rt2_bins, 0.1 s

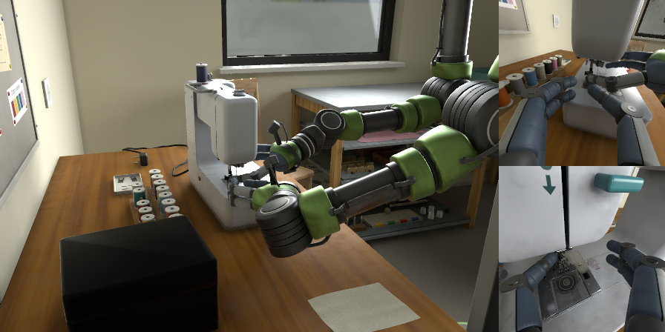R 599 -172 104, 92 -25 -31, -20 -96 18, 73, tips 0 -46 145, 12 44 147, -12 44 146. L 602 -60 106, 42 -90 -11, -91 -42 0, 16, tips 0 17 145, 12 -16 146, -12 -16 146. Base. Camera 721 726 433, -16 -93 -34, -99 17 0

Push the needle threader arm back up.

0 128 128 130 128 128 128 108 128 128 128 128 128 128 128 128 128 128 128 128 128 128 128 222 128 128 128 128 128 128 128 128 128 128 128 128
